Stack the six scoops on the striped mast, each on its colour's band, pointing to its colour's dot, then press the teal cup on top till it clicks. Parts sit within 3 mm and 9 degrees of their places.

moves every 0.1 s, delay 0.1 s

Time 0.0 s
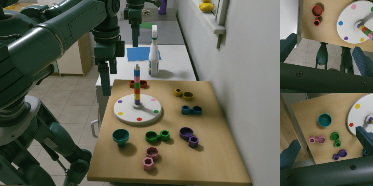C533 R481583390500600500504500600110e448540324 L498581472499600501495500400110e455537531

hold
R500497500 L500497500
R500490500e500491500 L500490500e500491500
R500481500e500482500 L500481500e500482500
R500476500e500476500 L500476500e500476500
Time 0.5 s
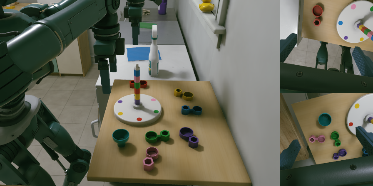C533 R481580390500600500504500600110e447539324 L498578472499600500495500400110e455536531

R500475500e500476501 L500475500e500476500
R500477500e500477500 L500477500e500477500
R500483500e500480499 L500483500e500480501
R500492500e500488499 L500492500e500488501
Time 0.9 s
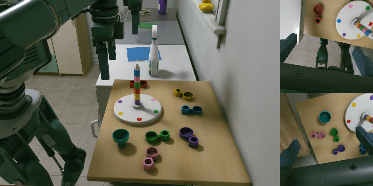C533 R481570390500600500504500600110e447528324 L498568472499600500495500400110e455526531

hold
hold
hold
hold
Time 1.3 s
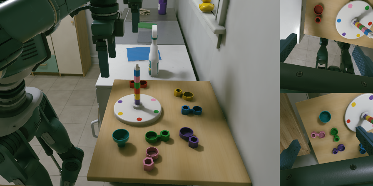C533 R481569390500600500504500600110e447525324 L498567472499600501495500400110e455523531

hold
B500500506
B500500518
B500500533
B500500545
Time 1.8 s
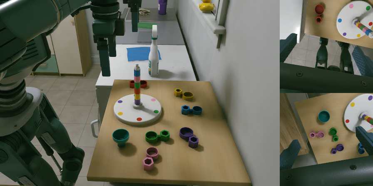C533 R483569393500600500501500600110e452525327 L497567475499600501499501400110e450523534

B500500557
B500500566
B500500573
B500500576
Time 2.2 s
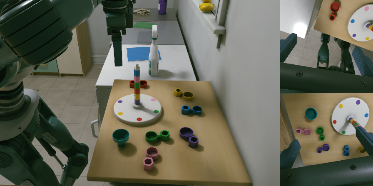C533 R487569408500600500486500599110e465525337 L489567491499600500513501401110e436523542

B500500577
B500500575
B500500571
B500500563
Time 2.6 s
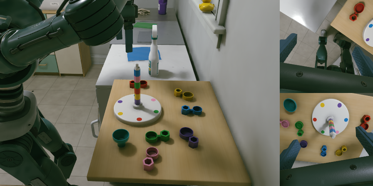C533 R489569431500600499465500594110e484525357 L473567513499600500535500406110e410523551

B500500554
B500500543
B500500530
B500500515
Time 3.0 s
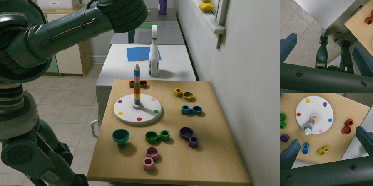C533 R487568450500600499449500586110e496525377 L457567527499600500551500414110e387523553

hold
hold
hold
hold
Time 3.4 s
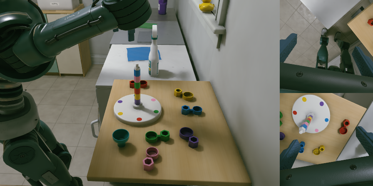C533 R487569451500600500448500585110e496525377 L456567528499600500552500414110e387523553

R501501499500500500460
R507506493500501500500
R516512486500503500500
R526521478501510499500
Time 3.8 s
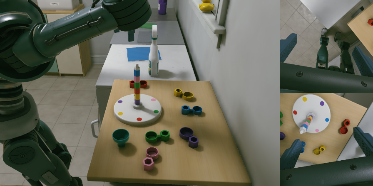C533 R489570449500600500449500586092e496528374 L456567528499600500552500415110e387523553

R533529473501520497500
R537534469501529496500
R538535468501534495500e494517468
R538536467501537495500e493515471
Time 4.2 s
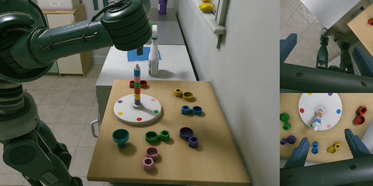C533 R501580439503600500472500596070e496534364 L456567528499600500552500415110e387523553

R537534466500538495500
R537534464499538495500
R536535463499537495500
R535536463498537495500
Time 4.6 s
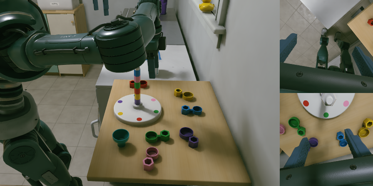C533 R517595425510599497526501597070e493541353 L456567528499600500552500415110e387523553

R533536463497537495500
R532538465496538495500
R530540466496537496500e502508502
R528542470496533497500e505510507
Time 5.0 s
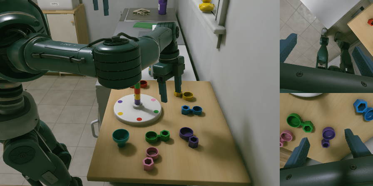C533 R533613408512598485577500564070e492548350 L456567528499600500552500415110e387523553

R525541475497527498500e506512509
R518535483498516499500
R512525490499507499500
R505513496
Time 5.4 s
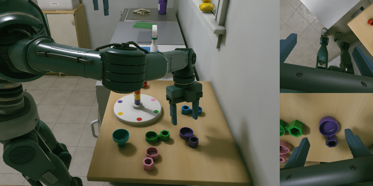C533 R542629398508597477593501536070e495552353 L456567528499600500552500415110e387523553

hold
R500500501
R500500500500500500500
R500501500
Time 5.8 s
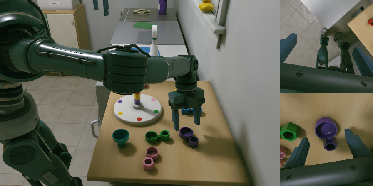C533 R543631397508597477594500535070e495553353 L456567528499600500552500415110e387523553

R501509500
R501517501
R501522500500499500500
R500521500
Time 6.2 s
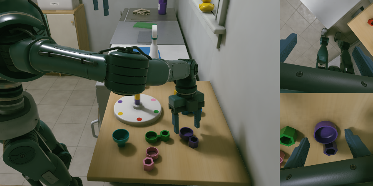C533 R543636398508597477594500535070e495554354 L456567528499600500552500415110e387523553

R500513500
hold
hold
hold
R500500500500500500460
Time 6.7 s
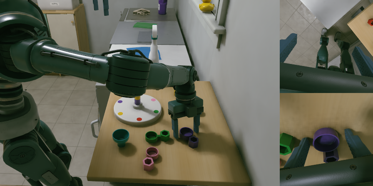C533 R543640398509597477593500536070e496556356 L456567528499600500552500415110e387523553

R500500500500500500460
R500500500500500500460
R500500500500500500460
R500500500500500500460
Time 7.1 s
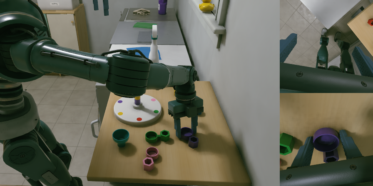C533 R543640398509597477593500535048e496556356 L456567528499600500552500415110e387523553

R500500500500500500490
R500494500500500500490
R500484500500500500490
R498474502500495500500
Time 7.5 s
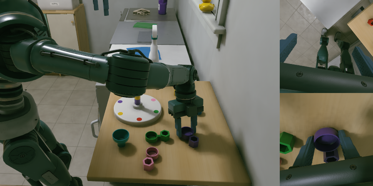C533 R543638398509597477593500536047e496555355 L456567528499600500552500415110e387523553

R495466504500486500500
R493466506500482500500
R491473507500485500500
R493484506500491500500e497490496
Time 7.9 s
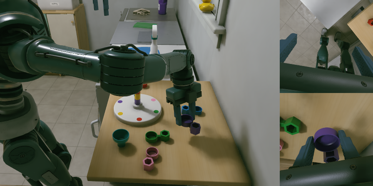C533 R541626399513597480585500552047e494552351 L456567528499600500552500415110e387523553

R497493503500496500500e499494499
R499498501
hold
hold
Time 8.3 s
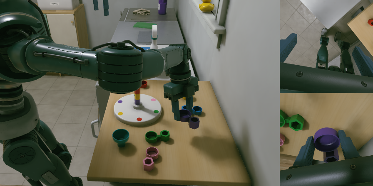C533 R539623401514597480582500557047e493550350 L456567528499600500552500415110e387523553

R496491503
R491481507500499500500
R483471513500495500500
R476464518500492500500
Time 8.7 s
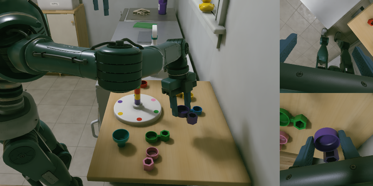C533 R536616403515597481581500559047e492548349 L456567528499600500552500415110e387523553

R470459522499489500500
R467458523499487500500
R466458524500485501500
R466458524500485501500e500481506
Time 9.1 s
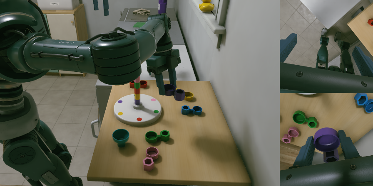C533 R524601412518597483570500571047e492544349 L456567528499600500552500415110e387523553

R465459524500486501500
R463462526500486500500
R460470529500486500500
R458478533500486500500
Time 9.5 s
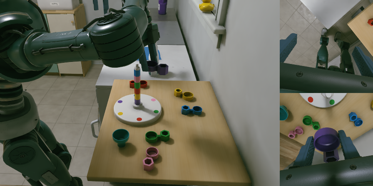C533 R507583424521597488552499586047e492534355 L456567528499600500552501415110e387523553

R459490534500488501500e506480531
R462500533500491501500
R471506526500495501500
R479507517
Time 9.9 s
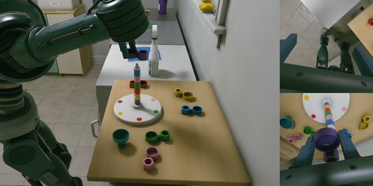C533 R491581437522597490540500592047e495528369 L456567528499600500552500415110e387523553

R489504509
hold
hold
hold
hold
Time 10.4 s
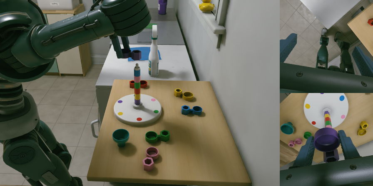C533 R488582439522597490540500592047e496527371 L456567528499600500552500415110e387523553

R501508501
R501517503
R501521503
R501519502
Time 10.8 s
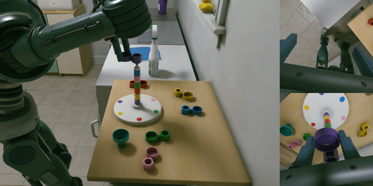C533 R489586440522597490540500592047e496529372 L456567528499600500552500415110e387523553

R500517500
R499517500
R500523500
R500530500
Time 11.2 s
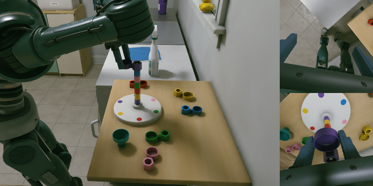C533 R489594440522597490540500592047e498532373 L456567528499600500552500415110e387523553

R500537501e505513505
R500541501
R500544501
R500545501
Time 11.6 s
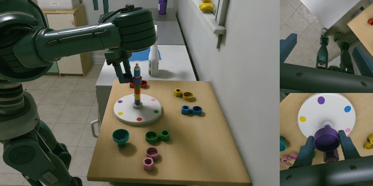C533 R489610440522597490540500592047e500538375 L456567528499600500552500414110e387523553

R501543501
R501539501
R501531501
R501522501
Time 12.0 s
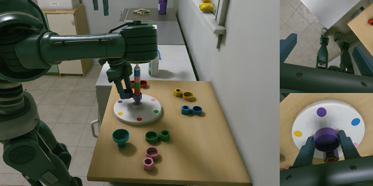C533 R489628440522597490540500592047e502548379 L456567528499600500552500415110e387523553

R500510501
hold
hold
R501500501500500500517
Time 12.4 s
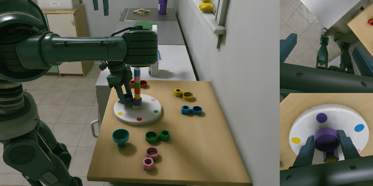C533 R489632440522597490540500592047e502551380 L456567528499600500552500415110e387523553

hold
hold
hold
hold
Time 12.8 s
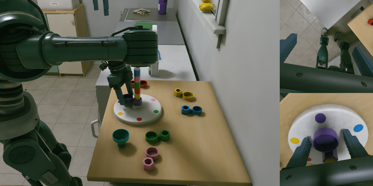C533 R489632440522597490540500592064e502551380 L456567528499600500552500415110e387523553

hold
hold
R500489503e499492503
R501478509501502501500e499485504
R508471522502506504500
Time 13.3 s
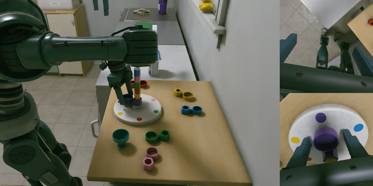C533 R489631440522597490540500592064e502550380 L456567528499600500552501415110e387523553

R518471533503512506500
R530477539504516508500
R541484538506518509500
R551492529508519510500
